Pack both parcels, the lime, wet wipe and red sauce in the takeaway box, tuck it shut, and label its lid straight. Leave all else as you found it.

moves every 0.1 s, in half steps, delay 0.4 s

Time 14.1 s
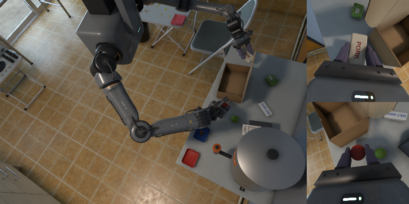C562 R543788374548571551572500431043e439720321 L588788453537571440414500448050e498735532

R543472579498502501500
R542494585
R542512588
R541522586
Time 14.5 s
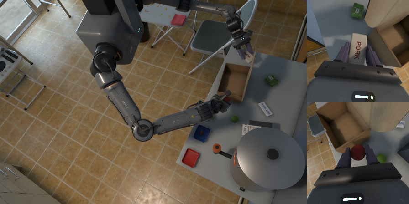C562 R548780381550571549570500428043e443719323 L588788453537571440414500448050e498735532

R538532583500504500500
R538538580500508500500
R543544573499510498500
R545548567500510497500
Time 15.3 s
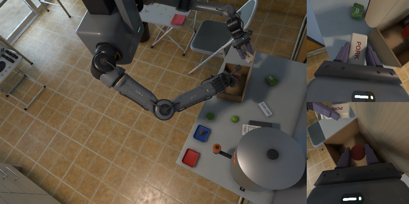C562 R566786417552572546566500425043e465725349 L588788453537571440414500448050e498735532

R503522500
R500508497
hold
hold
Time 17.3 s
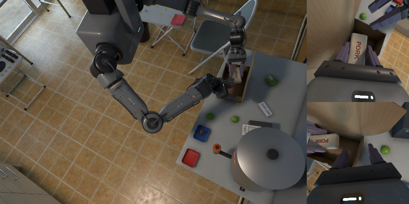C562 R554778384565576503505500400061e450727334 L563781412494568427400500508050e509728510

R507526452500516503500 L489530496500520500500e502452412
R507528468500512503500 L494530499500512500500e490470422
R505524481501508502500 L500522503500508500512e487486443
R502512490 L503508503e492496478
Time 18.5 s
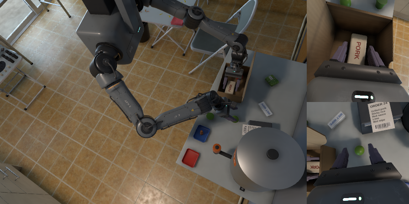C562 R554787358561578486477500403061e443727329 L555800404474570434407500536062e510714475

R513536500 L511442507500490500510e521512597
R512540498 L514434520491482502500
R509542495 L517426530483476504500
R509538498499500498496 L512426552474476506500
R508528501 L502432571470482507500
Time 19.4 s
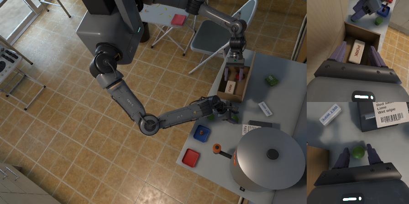C562 R558799357561578486477500403053e446730332 L559780411486562423402500518072e512722511

R501500502500500500496 L481468596487464500500e405512611
L481472596492460499500e404496606
R500500500500500500496 L481476599494458499500e403478602
L481480602496454501500
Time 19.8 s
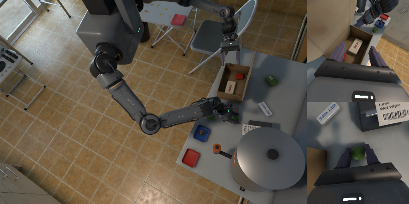C562 R558802357561578486477500403045e446730333 L557768431500547412400500500072e499729540

R500500500500500500496 L481484605501454502500
L478488604507456505500
R502500499500500500506 L480492585508466506500
L484496555507480505500
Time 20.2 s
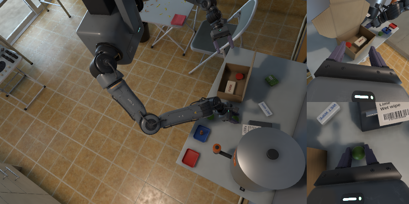C562 R558802357561578486477500403040e446730333 L553762453527541413404500470072e478728564

L489500540507486505500
L489500540507488505500
L488500541507488505500e536376512
L486500540508488506500
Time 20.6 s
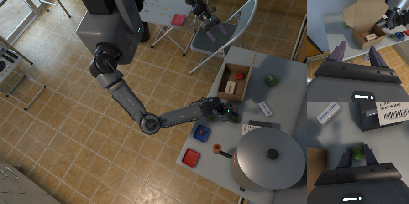C562 R558802357561578486477500403039e446730333 L548759475551546428419500442072e463710581

L486498543509488508500
L482498547509488508500
L483498551509486508500
R498482501 L483500551508486509500
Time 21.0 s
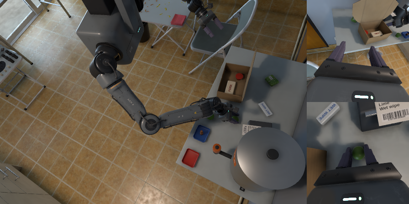C562 R558802356561578486477500403039e446730333 L545758484556551435425500434072e466690585

R500460500 L481498549508488509500
R502442499 L488498533506492508500
R502436499
R500454500 L498502501
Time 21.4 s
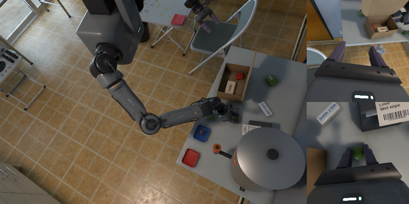C562 R558802357561578486477500403039e446730333 L541758494559559445432500427072e476662579

R500482500
hold
hold
R495484528501502507500e513508518
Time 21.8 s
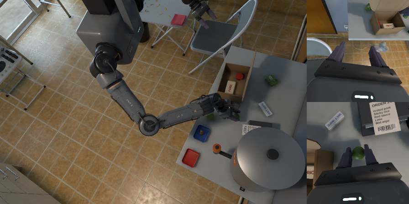C562 R558790357562578486477500403039e446727331 L539758501559564451436499423072e475653577

R488470557502504514500
R486460577503516513500
R490456584502528506500
R502464590498530494500
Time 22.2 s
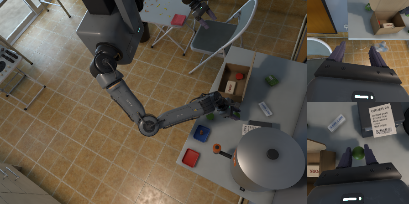C562 R558788357561578486477500403039e446727330 L539758502559564451436499423072e475653577

R513476593494526487500
R523494596494512487500
R530514592494498490500
R539542572496490495500
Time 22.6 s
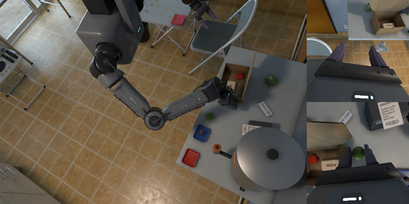C562 R556780372554582481466500406039e454731341 L539758502559564451436500423072e475653577

R544568549501486502500
R539578525503488503500
R529576507503494503500
R517564502
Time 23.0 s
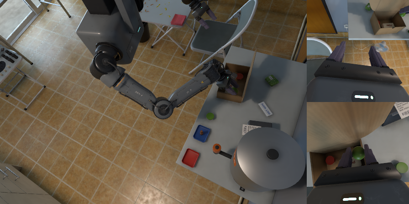C562 R560778392558576472457500410039e463731354 L539758502559564451436500423072e475653577

R507548499503498500512
R502526499
R499510498
hold
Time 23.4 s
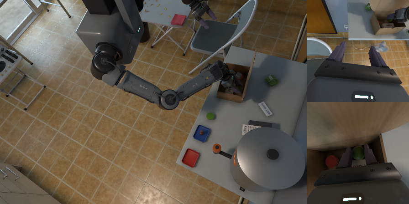C562 R569794399559577476463499407039e470727361 L539758502559564451436500423072e475653577

hold
hold
hold
hold
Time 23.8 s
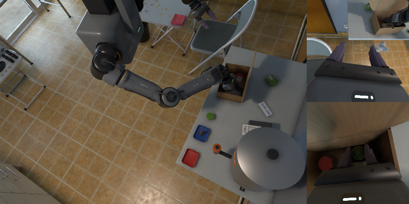C562 R570801399559578477464500407047e470727363 L539758501559564451436499423072e475653577

R498474501
R494446502499502498500
R481430505497504497500
R465426505496506493480
R460426489494504487500
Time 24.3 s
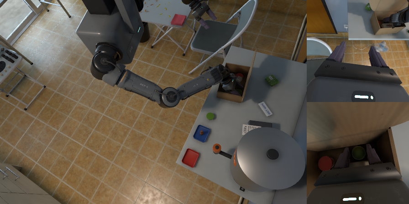C562 R570800399559578477464500407051e470727363 L539758502559564451436500423072e475653577

R460432471493502485500
R462452454494498487500
R462474451496496493500
R470498460499496496500
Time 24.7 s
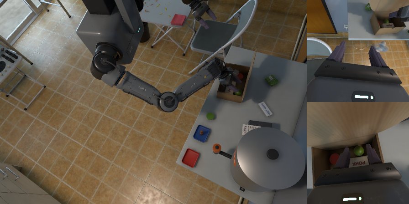C562 R564784400562574474461500408051e468727358 L539758502559564451436499423072e475653577

R482512476499496496500
R493510488499498498500
hold
R500502500
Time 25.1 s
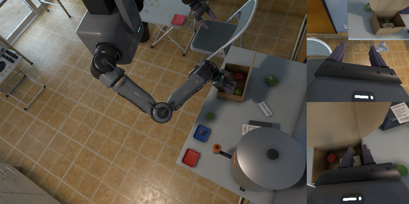C562 R556775391568568473463500407031e461726344 L539758501559564451436499423072e475653577

hold
R500504500
R500520500
R500536500
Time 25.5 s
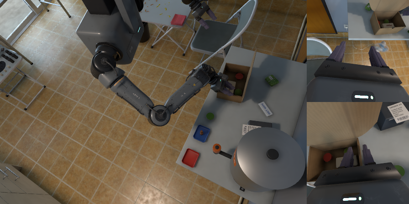C562 R554777388569567473464500407031e459724339 L539758502559564451436500423072e475653577

R500544500
R500546500500500500496
R500536500
R500526500
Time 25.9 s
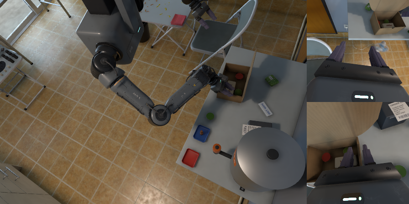C562 R554780388569567473464500407031e459723339 L539758502559564451436500423072e475653577

R500514500
R498504501500500500496
hold
R500500500500500500496
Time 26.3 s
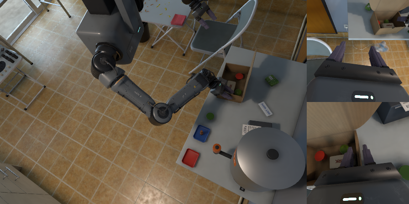C562 R554789388569567473464500407028e460722340 L539758502559564451436500423072e475653577

hold
R500500500500500500496
hold
R501500502500500500496
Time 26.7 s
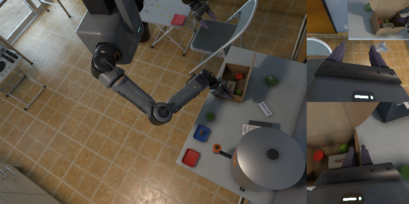C562 R554790388569567473464500407019e461722340 L539758502559564451436499423072e475653577

hold
R500500500500500500497
hold
R499498498
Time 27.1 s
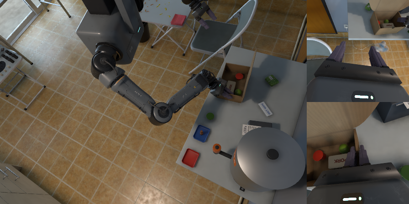C562 R554790388569567473464500407011e461722341 L539758502559564451436499423072e475653577

R495490494
R487484487
R474488472500502500500
R461496460
R454500455500504500500
R454500455
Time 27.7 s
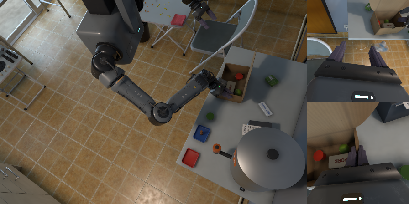C562 R554789388569567473464500407011e460722340 L539758502559564451436500423072e475653577

R461500460500502500500
R469502466500502500500
R481510480
R491514489500502500520
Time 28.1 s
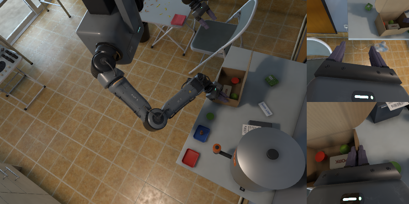C562 R546788380569567472462500408011e454721332 L539758501559564451436499423072e475653577

R496510495
R500504497
hold
hold
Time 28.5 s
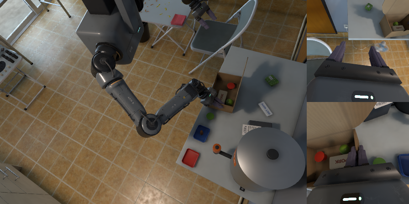C562 R539789373569567471461500408011e448718325 L539758501559564451436499423072e475653577

hold
hold
hold
hold
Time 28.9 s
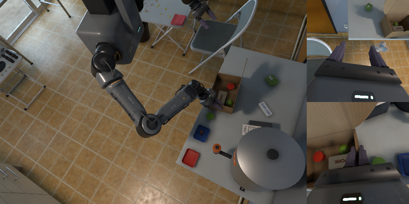C562 R539790372568567470460500408020e448718325 L539758502559564451436499423072e475653577

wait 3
R498466501501496502500
R494432502503494503530
R483418501501494504500
R473420505501498504500e469548510
R468436506500504500500
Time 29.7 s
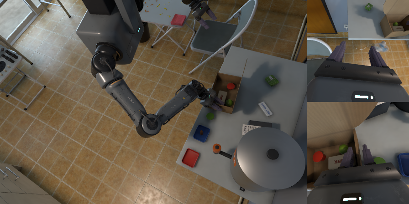C562 R539790372568567470460500408031e448718325 L539758502559564451436499423072e475653577

R471456506496508495500
R483478504
R496494501499502498500
hold
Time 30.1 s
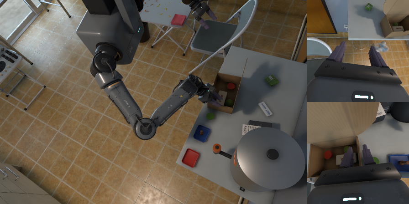C562 R535773373568569474464500407031e442723324 L539758501559564451436499423072e475653577

hold
hold
hold
hold
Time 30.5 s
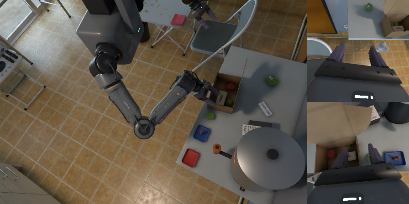C562 R531767374568567471461500408061e440730328 L539758502559564451436500423072e475653577

hold
B500500495
B500500488
B500500479
B500500471
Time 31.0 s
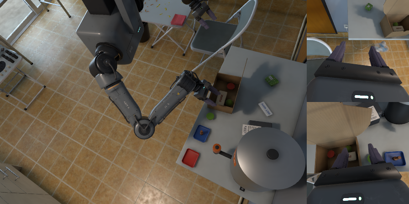C562 R531767374568567471461500408061e440730328 L539758502559564451436499423072e475653577

B500500463
B500500455
B500500448
B500500442
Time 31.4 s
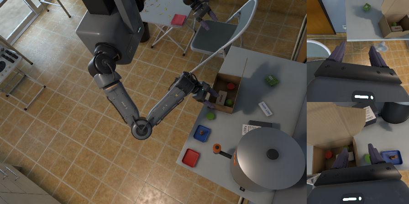C562 R528767370567567468457500410061e436730328 L540758497557564449434500425072e480653574

B500500437
B500500432
B500500428
B500500424
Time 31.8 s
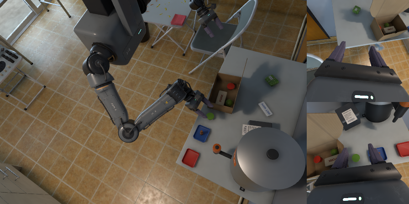C562 R517767354562567459445500416061e419730325 L546758479550564442424500435072e496653564

B500499422
B500499421
B500500420
B500500420
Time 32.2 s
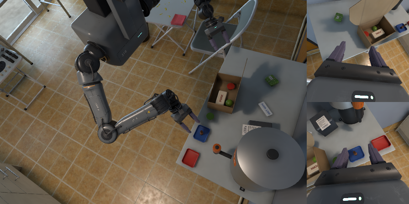C562 R495767334552567447429500429061e393730326 L549758450536564433412500452072e518653544

B500500422
B500500425
B500500428
B500500432
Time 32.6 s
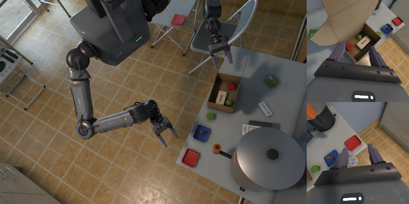C562 R464767317538567436414500449061e363730335 L545758416519564426403499475072e538653514

B500500436
B500500442
B500500448
B500500455
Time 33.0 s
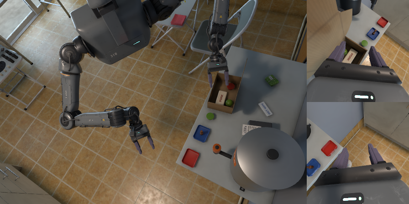C562 R431767309522567429404500470061e338730349 L534758386501564424400499499072e550653483

B500500463
B500500471
B500500479
B500500487
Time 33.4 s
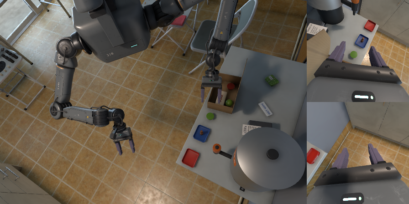C562 R405767307508567426401500489061e321730364 L520758364487565425401499517072e554653456

hold
hold
L503498495500496500500 B500500500
L514490470503480500500
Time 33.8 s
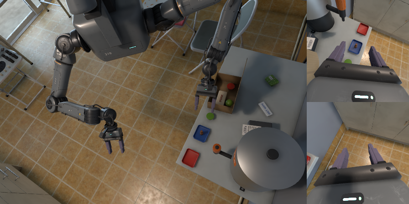C562 R392767309501567426400500498061e313730373 L511758354480565426404499526072e554653443

L528480443506462501500
L540464430507448499500e496498467
L550448432509442498500
L556432451513448500500
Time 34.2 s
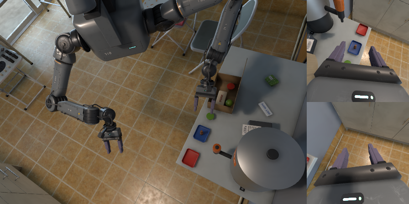C562 R391767309501567426400500499061e312730374 L511758353480565426403500526072e554653442

L556418477514454504500
L559410508514464504500
L557414534515476503500
L557422549514484504500
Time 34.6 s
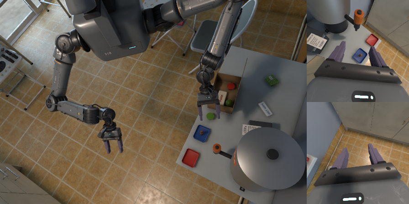C562 R391767309500567426400500499061e312730374 L519750339507569428400499490072e552651434

L559430558512490505500
L561442567511496504500e485480598
L563456575510500502500e480484600
L567474580506504501500e478496602
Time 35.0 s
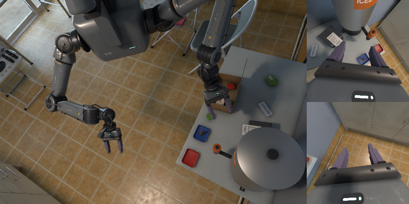C562 R391767309501567426400500499061e312730374 L532731340523576439407499464072e545635437

L569490580503506500500e476502596
L570504577500506500500e474504584
L571514576497508500500
L571522573496506498500
